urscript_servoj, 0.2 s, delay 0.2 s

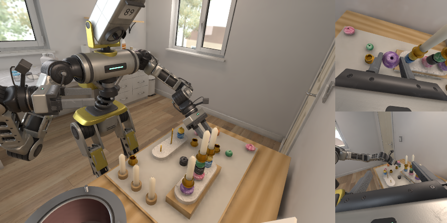R joints 8 34 43 130 -62 87 -34, 327 -250 1161, 43 90 -7, 90 -42 13, 110. L joints 54 30 -61 106 -164 82 63, 569 116 949, 78 2 -63, 3 -100 0, 45. Torso joints 410. Base. Camera 782 -468 1372, -53 70 -47, 77 63 7
servoj([0.1382, 0.5858, 0.7427, 2.2610, -1.0905, 1.5144, -0.5903]) # right
rq_move(0) # right
servoj([0.9359, 0.5252, -1.0692, 1.8552, -2.8644, 1.4322, 1.0992]) # left
rq_move(151) # left
set_torso([0.410])
set_base([0.000, 0.000, 0.0000])

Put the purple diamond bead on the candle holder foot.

servoj([0.1391, 0.5873, 0.7426, 2.2615, -1.0903, 1.5136, -0.5885]) # right
servoj([1.0614, 0.4228, -1.2862, 2.0694, -2.8650, 1.7409, 1.3703]) # left
rq_move(175) # left
set_base([0.000, 0.000, -0.0002])
